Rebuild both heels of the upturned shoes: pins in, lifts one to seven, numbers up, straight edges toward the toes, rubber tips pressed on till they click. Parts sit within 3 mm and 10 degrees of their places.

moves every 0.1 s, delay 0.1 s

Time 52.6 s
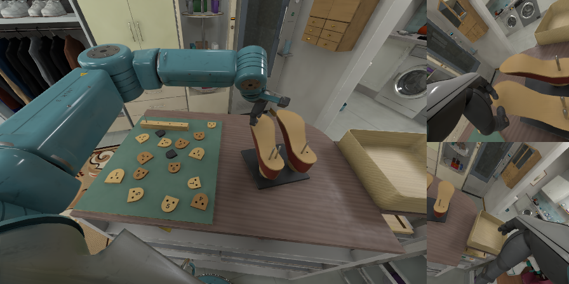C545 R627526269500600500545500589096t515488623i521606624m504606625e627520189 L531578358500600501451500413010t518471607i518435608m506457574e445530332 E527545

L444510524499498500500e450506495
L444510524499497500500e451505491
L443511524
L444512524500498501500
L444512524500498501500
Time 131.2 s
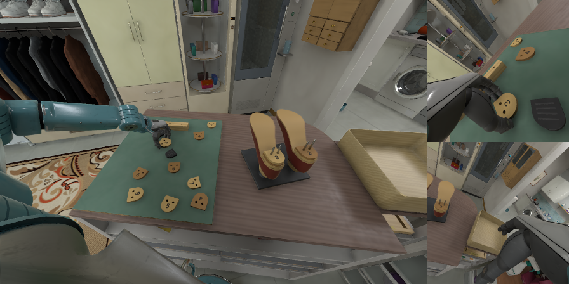C545 R627526269500600500545500589096t515488623i521606624m504606625e627519188 L445621377500600500473501404051t515489624i524423626m507424625e391541307 E527545

L499501500t501487499i500507499m500506499
L499500500
Lt500488499
L500499500
L500495500
L501489500
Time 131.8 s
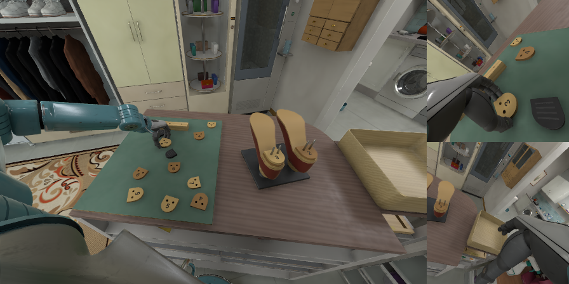C545 R627526269500600500545500589096t515488623i521606624m504606625e627519188 L445620377500600500473500404049t515488624i524424625m507424625e391541307 E527545

L504479499500501500500
L510469498500502500500
L521461495500506500500
L532458492500510500500
L542460491500513501500
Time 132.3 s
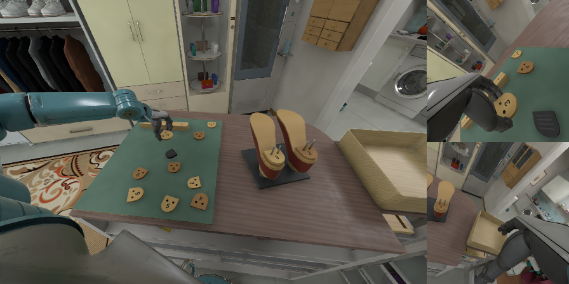C545 R627526269500600500545500589096t515488623i521606624m504606625e627519188 L455601374500600500463500407049t514488624i524424625m507424625e390539306 E527545

L548464489500514501500e516485518
L552468488499514500500
L553471488499514500500
L555475487500515500500
L556478487500515499500e531483520
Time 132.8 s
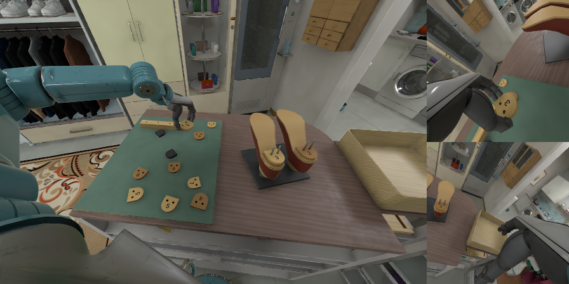C545 R627526269500600500545500589096t515488623i521606624m504606625e627519188 L483586368499600500440500420049t514488624i524424625m507424625e401531316 E527545

L557480487500515499500
L557480487500515500500
L557482487500514500500
L557483487500514499500
L558485487500515499500e546489514
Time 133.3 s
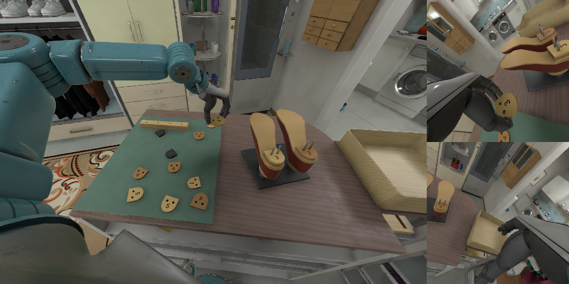C545 R627526269500600500545500589096t515488623i521606624m504606625e627519188 L514576361500600500421500439049t514488624i524424625m507424625e422524327 E527545

L558486487500515500500e548489511
L559487487500514500500e550491508
L559489486500514499500
L559490486500515499500t502488499
L559492486500515500500
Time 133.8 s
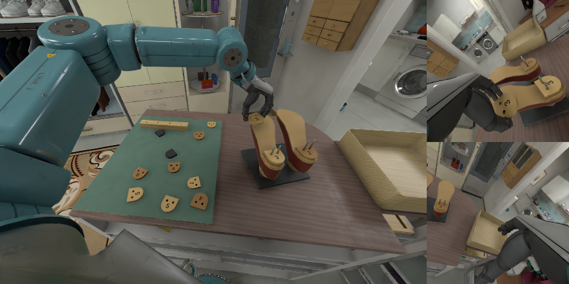C545 R627526269500600500545500589096t515488623i521606624m504606625e627519188 L545570353499600500407499463049t515488624i524424625m507425625e449520331 E527545

L559497487500514500500
L557501487500513499500e555508491
L549507489501510499500
L539510491501506499500
L525511494
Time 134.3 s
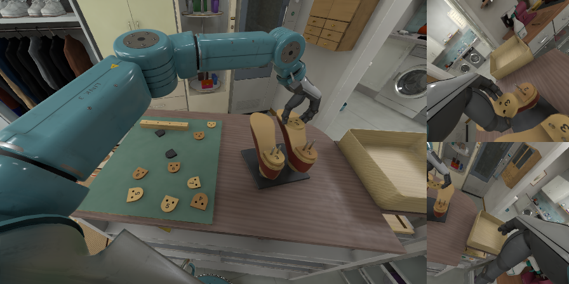C545 R627526269500600500545500589096t515488623i521606624m504606625e627519188 L570572347499600500402499480049t515488624i524424625m507425625e476525326 E527545

L514509498
L506505500
hold
hold
hold
hold
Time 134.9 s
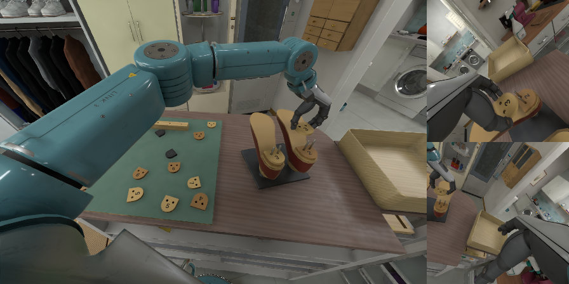C545 R627526269500600500545500589096t515488623i521606624m504606625e627519188 L573574347500600500402500480049t515488624i524424625m507425625e480527325 E527545

hold
L503501496500501500500
L507503492
L513505485500502500500
L516507481500502500500t500488499m499506498
L514508483500502500500
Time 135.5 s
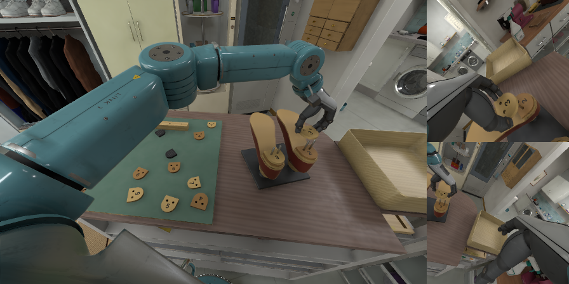C545 R627526269500600500545500589096t515488623i521606624m504606625e627519188 L578577340500600500401500483049t515488624i524424625m507425625e483528323 E527545

L508509489
L503509495
L501509498
L501510500
L501513500e500502499
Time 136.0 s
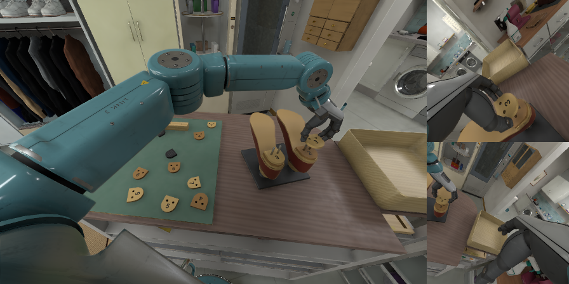C545 R627526269500600500545500589096t515488623i521606624m504606625e627519188 L580582338500600500401500483049t515488624i524425625m506425625e485531322 E527545

L500519500500499500500
L500521500
L500520500500499500500
L500514501500499500500
L500507501
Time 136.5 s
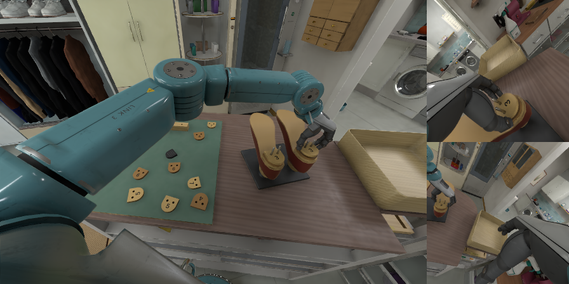C545 R627527269500600500545500589096t515488623i521606624m504606625e627520188 L580591339500600500402500482049t515488624i524425625m506425625e486535322 E527545

L500502500
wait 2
Lt500491499i499504499m500504499
L499500500t500497500i500501500m500501500
L498500500t500501500i500499500m500499500
L497499500t500501500i500499500m500499500
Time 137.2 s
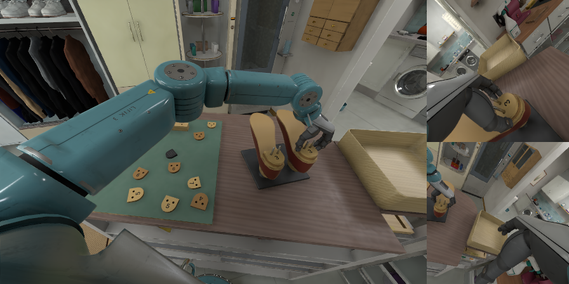C545 R627527269500600500545500589096t515488623i521606624m504606625e627520188 L580591339500600500402500482051t515489624i524423626m506423625e485535323 E527545

L498494500t500502500i500499500m500499500
L499486500t500503500i500499500m500499500
L498475500t500504500i500495500m500495500
L495468502t500501500i500493500m500494500
L484467509t500499500i500496500
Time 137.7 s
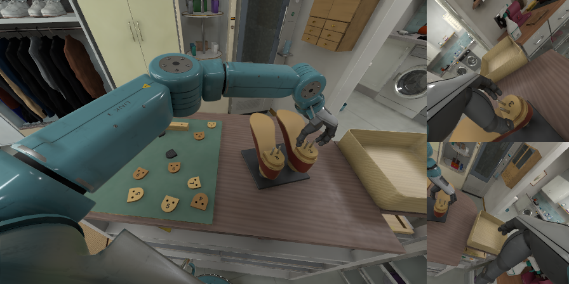C545 R627526269500600500545500589096t515488623i521606624m504606625e627520188 L579582339500600500402500482060t515492624i524417626m506418625e484530323 E527545

L471471516m500498500e473483511
L457478523e460486515
L448485528e452491515
L445492530
L445495530
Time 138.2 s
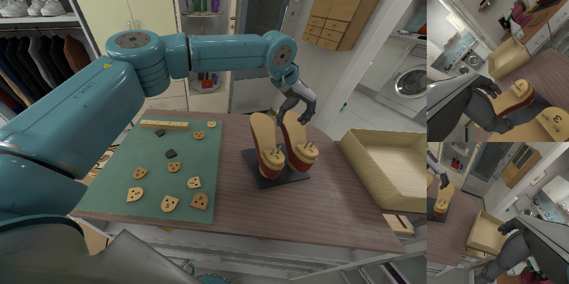C545 R627526269500600500545500589096t515488623i521606624m504606625e627519188 L553571353500600500402501482060t515491624i524416626m506416625e463524330 E527545

L444501530
L444502530e456506504
L444505530e459506501
L445507530e462509499
L445511530e466511498
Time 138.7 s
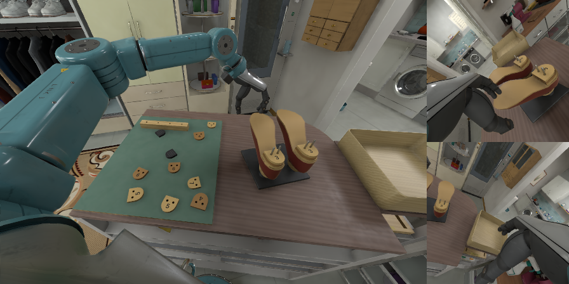C545 R627526269500600500545500589096t515488623i521606624m504606625e627519188 L524573369500600500402500482060t515491624i524416626m506416625e439529332 E527545

L445514529e469512497
L447517529e472512495
L448522528500501501500
L451529526
L455536525
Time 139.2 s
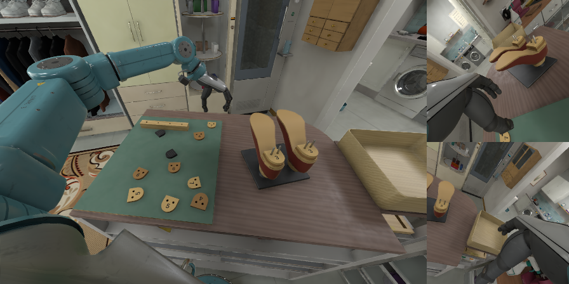C545 R627526269500600500545500589096t515488623i521606624m504606625e627519188 L499583382500600500401500483060t515491624i524416626m506416625e425536330 E527545

L462544521
L471549516
L481548510e501519499
L490543506
L496531503
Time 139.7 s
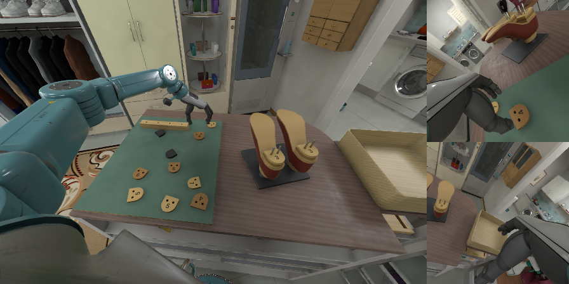C545 R627526269500600500545500589096t515488623i521606624m504606625e627519188 L485609390500600500401500483060t515491624i524416626m506416625e424547329 E527545

L499519500
L500508500
hold
hold
hold
hold
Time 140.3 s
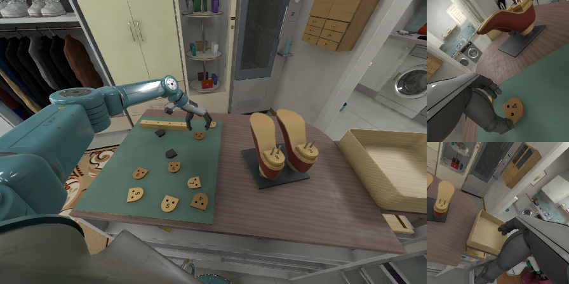C545 R627526269500600500545500589096t515488623i521606624m504606625e627519188 L485612390500600500401500483060t515491624i524416626m506416625e425550329 E527545

L500505500t500497500i499501500m500501500
L500511500t501487499i499506500m500506499
L500516500t500496500i500501500m500502500
L500518499t500502500i500501500
L499517499
L500513500
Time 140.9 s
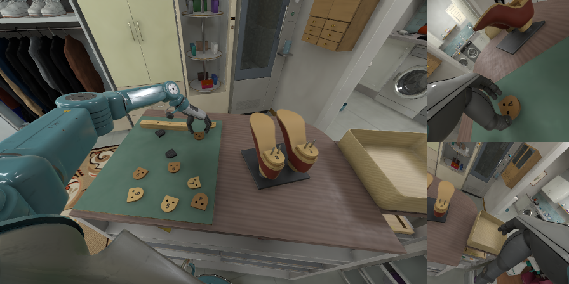C545 R627526269500600500545500589096t515488623i521606624m504606625e627519188 L484620389500600500402500483054t515487624i524418626m506418625e427554328 E527545

L500507500
L500503500
Li500499500
hold
Lt500497500i500503500m500503500
L500501500t500495500i500505500m500505500
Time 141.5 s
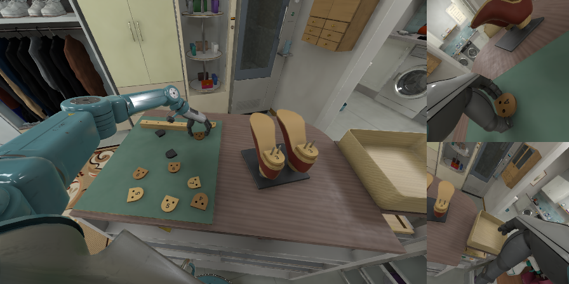C545 R627526269500600500545500589096t515488623i521606624m504606625e627519188 L485621390500600500402500483053t515488624i524419626m506419625e427555329 E527545

hold
Lt500495500i500505500m500505500
Lt500501500i500505500m500499500
Lt500499500i500501500m500501500
Lt500495499i500502499m500502499
Lt501490499i500504499m500505499
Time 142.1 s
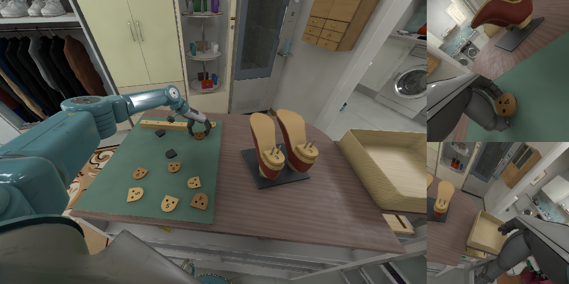C545 R627526269500600500545500589096t515488623i521606624m504606625e627519188 L485621390500600500401500483047t515484624i524422625m507422625e428555329 E527545

Lt501489499i499506499m500506499
hold
Lt501490499
L500500500
L500496500
L500489500
L502477499
L504466498e492481501
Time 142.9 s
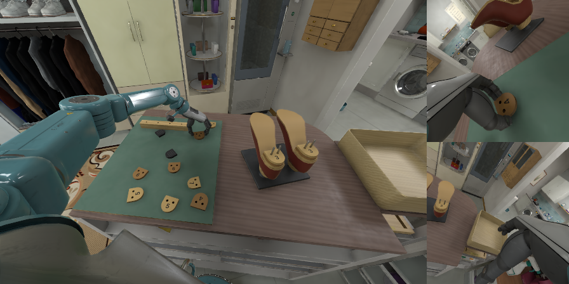C545 R627526269500600500545500589096t515488623i521606624m504606625e627519188 L485616389500600500401500483046t515484624i523423625m507423625e426552328 E527545

L509455496e492475500
L516447493e495473501
L524446488500499500500e498474501
L531450484e504476502
L538455482e511478503
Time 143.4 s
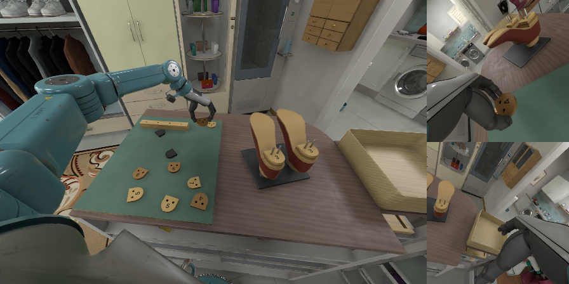C545 R627526269500600500545500589096t515488623i521606624m504606625e627519188 L495591385500600500402500482046t515484624i523423625m507423625e424539329 E527545

L544462479e515481503
L548469477499499500500e522482505
L551473476
L552478475500499499500
L554482473500499499500
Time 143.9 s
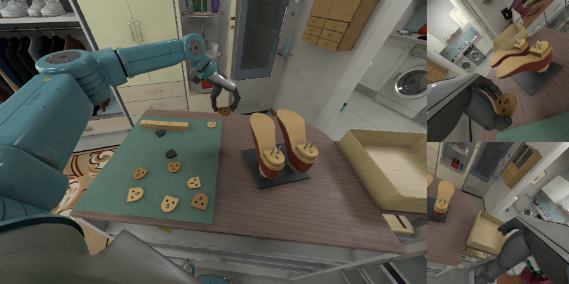C545 R627526269500600500545500589096t515488623i521606624m504606625e627519188 L520574372500600500402500481046t515484624i523423625m507423625e436530332 E527545

L555486473e538486502
L556489474500499500500e541486499
L555493474t500489499i500505500e542490497
L555496473500499499500e545492495
L555501473
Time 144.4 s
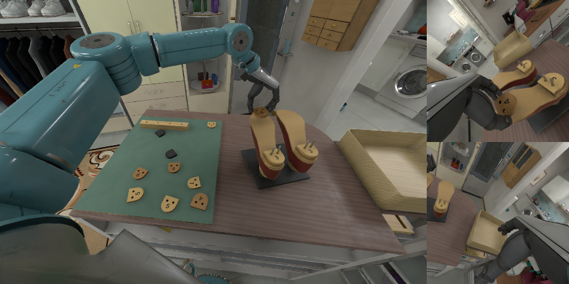C545 R627526269500600500545500589096t515488623i521606624m504606625e627519188 L546569360499600500402499479046t515484624i524423625m507423625e458524331 E527545

L554505474
L546511478501499500500
L535515483
L522515489
L512512494
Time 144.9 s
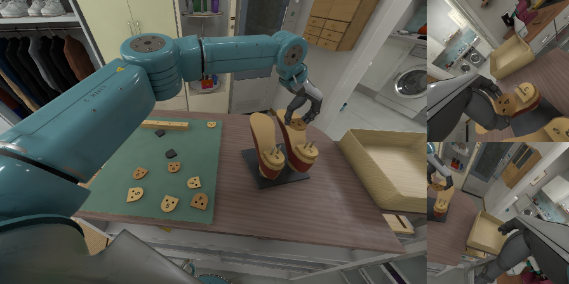C545 R627526269500600500545500589096t515488623i521606624m504606625e627519188 L571574348500600500403500478046t515484625i524423626m507423625e477527326 E527545

L505506498
hold
L500500500
hold
hold
L504500495
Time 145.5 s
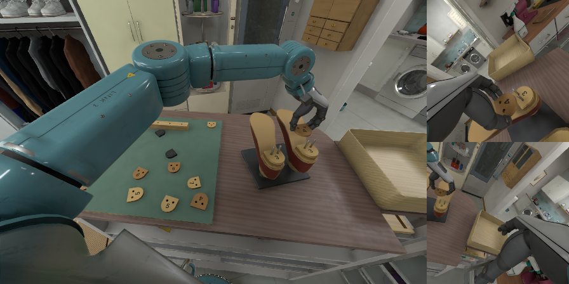C545 R627526269500600500545500589096t515488623i521606624m504606625e627519188 L572576347500600500403500478046t515484625i524423626m507423625e479527325 E527545

L508501490500501500500
L514502483500502500500e511498494
L517503480e514496492
L513505483500501500500
L507507491
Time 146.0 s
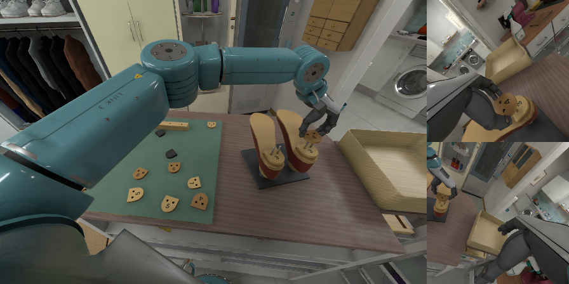C545 R627526269500600500545500589096t515488623i521606624m504606625e627519188 L579578339500600500402500480046t515484625i524423626m507423625e484527323 E527545

L502509497
L501511500
L500516500
L501520500500499500500
L501519500500498500500
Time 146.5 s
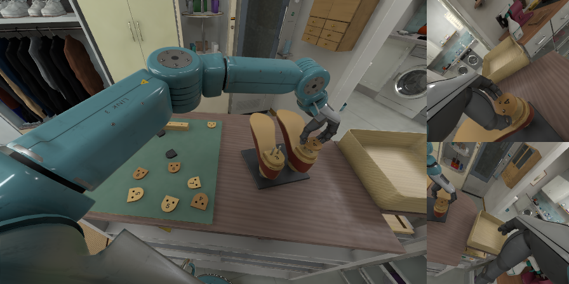C545 R627526269500600500545500589096t515488623i521606624m504606625e627519188 L580586338500600500402500479046t515484625i524423626m507423625e485531323 E527545

L500515500500498500500
L500508500
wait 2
Lt500492499i500504499m500504499
L500500500t500497500i500501500m500501500
Lt500501500i500499500m500499500
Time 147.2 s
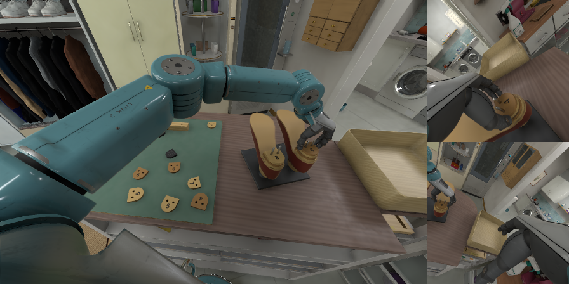C545 R627526269500600500545500589096t515488623i521606624m504606625e627519188 L580589339500600500403500478048t515485625i524422626m507422625e485533323 E527545

L499499500t500501500i500499500m500499500
L499494500t500502500i500498500m500498500
L499487500t500502500i500497500m500498500
L498478499t500505500i500494500m500495500
L494472498500502500500i500495500
L482473494500508500500e480485508
